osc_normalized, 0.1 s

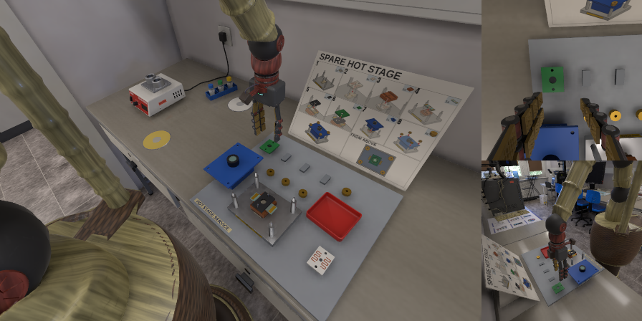R 223 572 118, 0 1 -100, 87 -50 0, 58. Base. Camera 335 0 615, -25 64 -73, 96 25 -10

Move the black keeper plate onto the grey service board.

[0.014, -0.139, 0.022, 0.000, 0.000, 0.000, 0.12, 0.000, 0.000, 0.000]
